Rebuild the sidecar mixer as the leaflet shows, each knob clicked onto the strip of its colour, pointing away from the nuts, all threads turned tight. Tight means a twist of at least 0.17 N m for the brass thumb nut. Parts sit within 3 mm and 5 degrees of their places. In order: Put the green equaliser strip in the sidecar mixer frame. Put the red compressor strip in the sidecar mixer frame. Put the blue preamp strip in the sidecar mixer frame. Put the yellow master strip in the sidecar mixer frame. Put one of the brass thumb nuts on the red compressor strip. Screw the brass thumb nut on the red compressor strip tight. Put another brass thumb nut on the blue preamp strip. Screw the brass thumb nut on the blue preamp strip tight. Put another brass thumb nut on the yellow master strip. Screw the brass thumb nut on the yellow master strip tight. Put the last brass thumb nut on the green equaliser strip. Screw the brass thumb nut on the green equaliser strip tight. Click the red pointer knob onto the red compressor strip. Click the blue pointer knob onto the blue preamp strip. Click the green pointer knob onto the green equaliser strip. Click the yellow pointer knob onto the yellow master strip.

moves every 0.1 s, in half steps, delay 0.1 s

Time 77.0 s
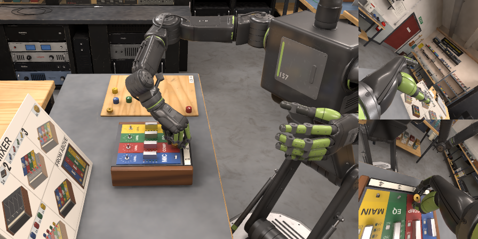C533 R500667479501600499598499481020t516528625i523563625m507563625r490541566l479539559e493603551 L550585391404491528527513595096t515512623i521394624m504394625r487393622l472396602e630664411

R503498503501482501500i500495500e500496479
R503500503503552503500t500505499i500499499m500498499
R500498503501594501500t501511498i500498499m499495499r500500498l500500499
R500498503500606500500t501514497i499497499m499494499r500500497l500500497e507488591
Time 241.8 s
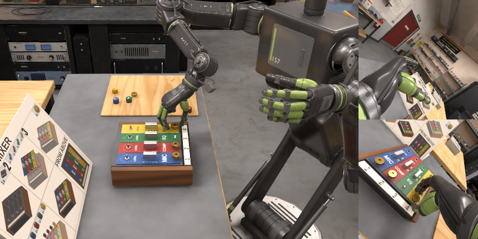C533 R499667505500600500405500470035t515522624i524572625m506572625r490540563l478540558e494595581 L549584421405491530528513595096t515512623i521394624m504394625r487393622l472396602e629664440

R501488504r500500502
R495466507500496500500r500500502e504476513
R485448516499488501500t500499500i500501500m500501500l500500501e506466540
R464452543497470506500e514478596
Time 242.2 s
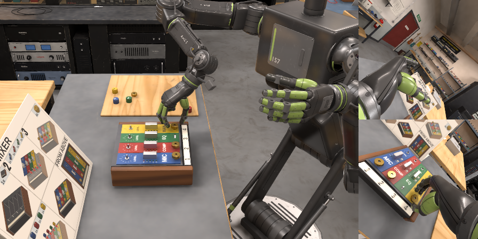C533 R499663506500600500405500469034t515522624i523571625m506572625r490540565l478539559e495592582 L549584421405491530528513595096t515512623i521394624m504394625r487393622l472396602e629664440

R443466571495450507500e529498652
R432480586497438506500e548512670
R433488590500438506500e559516646
R442490579500444506500e558510612
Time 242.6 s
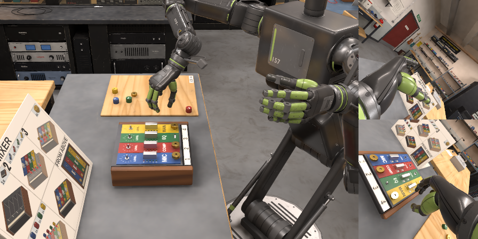C533 R487656519496600498420496440036t515521624i523572625m506573625r490540566l478539560e501590610 L549584421405491530528514595096t515512623i521394624m504394625r487393622l472396602e629664440

R453492567501450504500e548510578
R459496562503454503500e538514554
R461496562503454503500
R463496563504454504500
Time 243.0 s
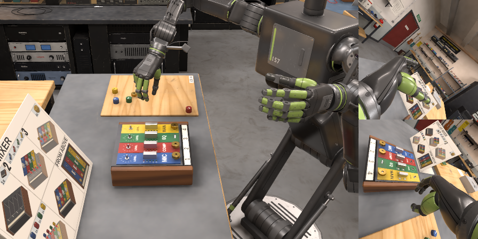C533 R476655535495600497449495414036t515521624i523572625m506573625r490540566l478539560e512593629 L549584422405491530528513595096t515512623i521394624m504394625r487393622l472396602e629664440

R465498566506454503500
R465498572504450502500e512520516
R465498578504446502500
R464502589506442500500
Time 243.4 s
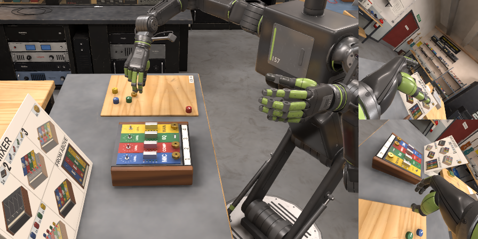C533 R466655552494600498487498401036t515521624i523572625m506573625r490540566l478539560e517598635 L549584422405491530528513595096t515512623i521394624m504394625r487393622l472396602e629664440

R463504596506436500500
R465510602506432497500
R471518605506430495500
R478536590503440494500
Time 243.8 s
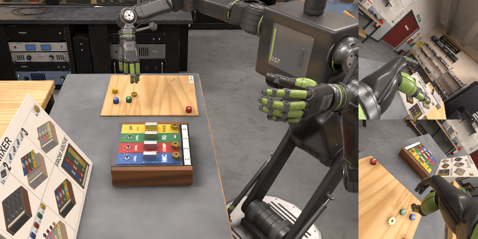C533 R458657574496600499534501406036t515521624i523572625m506573625r490540566l478539560e512598630 L549584422405491530528514595096t515512623i521394624m504394625r487393622l472396602e629664440

R485560570502454493500
R494572544503470494500e466520453
R499568517e478518466
R503546503
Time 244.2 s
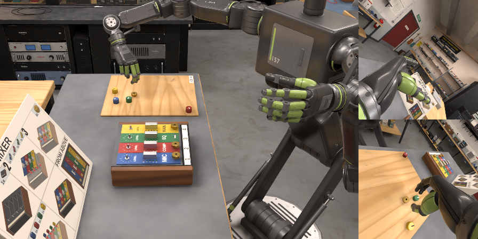C533 R455670587500600499560499420036t515521624i523572625m506573625r490540566l478539560e506602621 L549584422405491530528513595096t515512623i521394624m504394625r487393622l472396602e630664440

R504518499
hold
hold
hold
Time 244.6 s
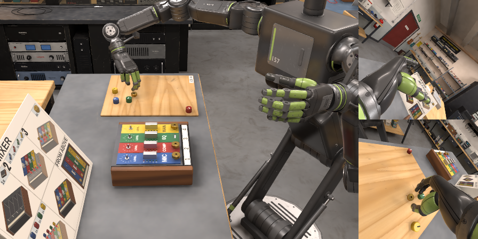C533 R455674587500600500560500420036t515521624i523572625m506573625r490540566l478539560e505603621 L549584422405491530528514595096t515512623i521394624m504394625r487393622l472396602e630664440

hold
hold
R503496497
R504496496
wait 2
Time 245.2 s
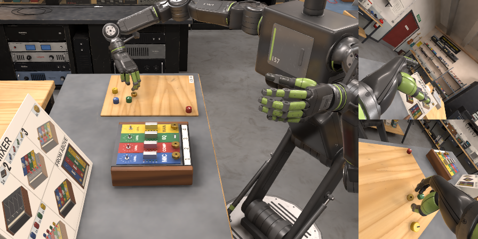C533 R455674587500600500560500420036t515521624i523572625m506573625r490540566l478539560e505603621 L549584422405491530528514595096t515512623i521394624m504394625r487393622l472396602e629664440

R503500500
R510514499
R517530498t500505500i500497500m500495500
R513536499
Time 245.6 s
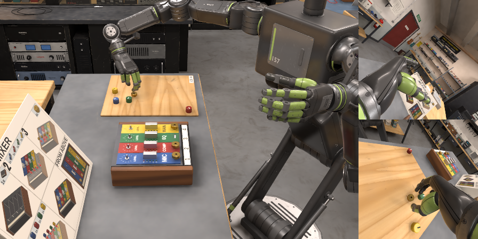C533 R456676587500600500560500420036t515521624i523572625m506573625r490540566l478539560e505604621 L549584422405491530528513595096t515512623i521394624m504394625r487393622l472396602e629664440

R507532499m500495500
R504516499t500504500i500497500m500495500
Rm500495500
Rt500504500i500497501m500495500
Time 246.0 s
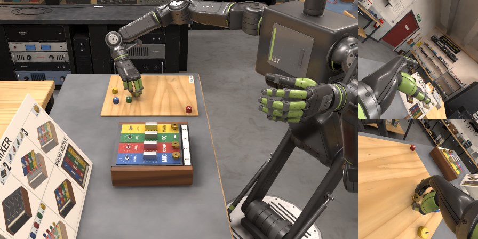C533 R457683587500600500560500420026t515526624i523569625m506567625r490540566l478539560e505606621 L549584422405491530528513595096t515512623i521394624m504394625r487393622l472396602e629664440

Rt500504500i500497501m500495500
R503498500t500499500i500496500m501500500
Ri500494500
Ri500494500m500501499
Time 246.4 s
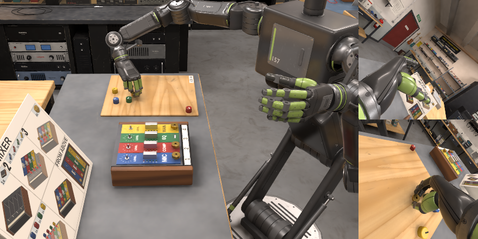C533 R457683587500600500560500420021t515528625i523565626m506563626r490540566l478539560e505606621 L549584422405491530528514595096t515512623i521394624m504394625r487393622l472396602e629664440

Ri500495500
R501492499t500506499i500499499m499497499l501500499
R501466499t501509498i499499498m500496499r500500497l501500497
R503432497
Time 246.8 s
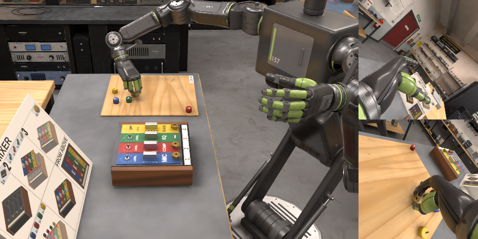C533 R457682587500600500560500420019t515528624i524561626m506563625r490540566l479539559e506605622 L549584422405491530528513595096t515512623i521394624m504394625r487393622l472396602e629664440

R504404496500498503500t501508498i499497499m500496499r500500497e514462525 Le500502500
R509394489500496508500t500508498i500495499m500495498r500500497l500500498
R517418463502490526500t500509498l501500498
R524450438502482544500r500500497l501501498
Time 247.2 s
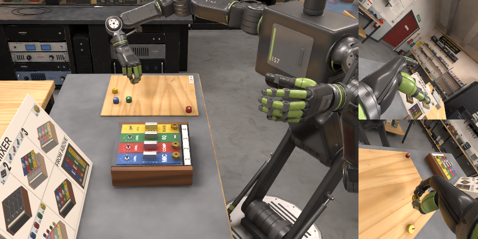C533 R457662585494600500562503422018t515529624i524562625m506563625r490540562l479539556e511598629 L549584422405491530528514595096t515512623i521394624m504394625r487393622l472396602e630664440

R531468415499476555500t500510498r500500497l500501498
R538478401496472558500t501511497i499495498m499494498l500500498
R541484393496468547500t501513496i499494498r500501497l500500498
R541488393497466530500m500493497l500501498e480484475
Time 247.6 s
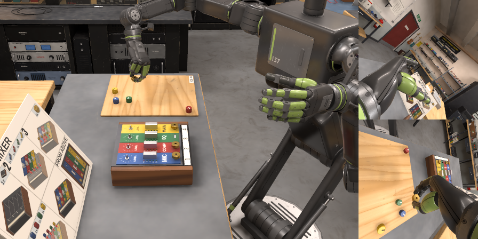C533 R462656568460591496568527432017t515529624i524561625m506562625r490540559l479540554e516598635 L549584422405491530528514595096t515512623i521394624m504394625r487393622l472396602e629664440

R542492395498466513500
R545492395498466504500r499501499l500501499
R548496395500466500500t501510498i498495499m499494498l500501499
R551498398501468501500t500508498i499496499m499495498r500502499
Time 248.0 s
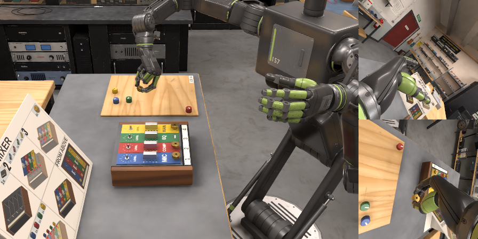C533 R470654544450585483579537451017t515530624i524561625m507562625r490541557l478541552e509595626 L549584421405491530528513595096t515512623i521394624m504394625r487393622l472396602e629664439

R553498401501468501500t500509498e460484423
R557500405500466500500e465484419
R559498404508466490500e464484398
R557500402520468477500
